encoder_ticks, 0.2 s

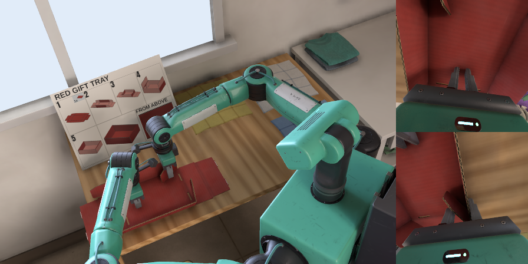R joints 93 15 -96 82 93 -85 7, 627 -1 785, -1 0 -100, 86 -51 -1, 32. L joints 85 34 -86 91 86 -91 -62, 635 158 775, 0 0 -100, -88 47 0, 15. Torso joints 449. Base. Camera -171 663 2040, 47 -50 -72, -79 -61 -9
3101,2215,957,2977,3111,1078,2129,32,3014,2433,1066,3080,3022,1016,1348,15,449,0,0,2048

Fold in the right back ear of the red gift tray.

3099,2202,959,2951,3112,1076,2117,24,3006,2433,1061,3078,3017,1024,1346,14,449,0,0,2048
